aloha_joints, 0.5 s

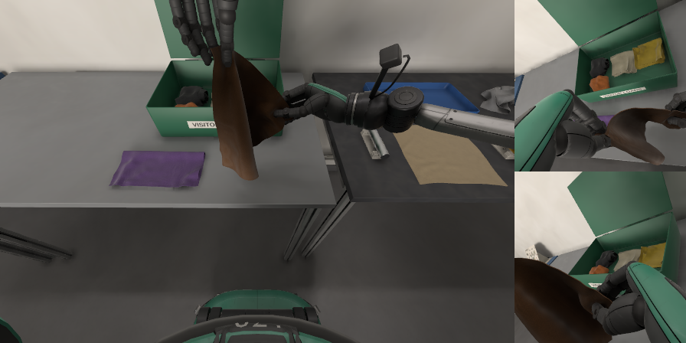R joints 90 66 -96 114 149 -14 8, 490 -45 209, -19 92 -33, 98 20 -1, 0, tips 16 45 121, 21 58 124, 4 57 124, -13 55 121, -28 57 109. L joints 138 27 -100 102 99 -98 97, 454 49 343, -15 -5 -99, -88 -45 16, 0, tips 14 -40 126, 20 -51 126, 5 -48 125, -13 -47 122, -27 -48 109. Torso joints 232. Base. Head 0 46. Camera 139 0 474, 59 0 -81, 0 -100 0
[2.404, 0.477, -1.737, 1.776, 1.724, -1.705, 1.686, 0.00, 0.014, -0.040, 0.126, 0.020, -0.051, 0.126, 0.005, -0.048, 0.125, -0.013, -0.047, 0.122, -0.027, -0.048, 0.109, 1.575, 1.147, -1.679, 1.993, 2.603, -0.248, 0.136, 0.00, 0.016, 0.045, 0.121, 0.021, 0.058, 0.124, 0.004, 0.057, 0.124, -0.013, 0.055, 0.121, -0.028, 0.057, 0.109, 0.232, 0.000, 0.000, 0.000, 0.001, 0.798]

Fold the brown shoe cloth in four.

[2.405, 0.565, -1.720, 1.898, 1.676, -1.638, 1.595, 0.00, 0.017, -0.059, 0.118, 0.020, -0.040, 0.122, 0.005, -0.044, 0.123, -0.013, -0.047, 0.122, -0.027, -0.048, 0.109, 1.618, 1.215, -1.594, 2.014, 2.320, -0.475, 0.346, 0.00, 0.017, 0.050, 0.119, 0.020, 0.053, 0.123, 0.004, 0.057, 0.124, -0.013, 0.056, 0.122, -0.028, 0.057, 0.109, 0.233, 0.000, 0.000, 0.000, 0.001, 0.796]
